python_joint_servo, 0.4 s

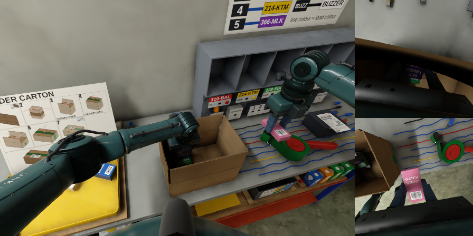R joints 66 53 -64 92 76 -97 20, 490 -312 249, -1 -1 -100, 26 -97 1, 39. L joints 59 0 -84 57 48 -75 76, 529 -18 66, 21 5 -98, 25 -97 0, 60. Torso joints 484. Base. Head 0 44. Camera 111 0 656, 72 0 -70, 0 -100 0
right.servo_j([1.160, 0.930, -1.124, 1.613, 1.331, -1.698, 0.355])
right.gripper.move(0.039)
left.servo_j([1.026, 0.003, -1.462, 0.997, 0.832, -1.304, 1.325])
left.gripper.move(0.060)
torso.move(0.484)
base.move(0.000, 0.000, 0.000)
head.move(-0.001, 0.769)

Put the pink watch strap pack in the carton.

right.gripper.move(0.001)
left.servo_j([1.063, 0.001, -1.398, 1.023, 0.917, -1.399, 1.294])
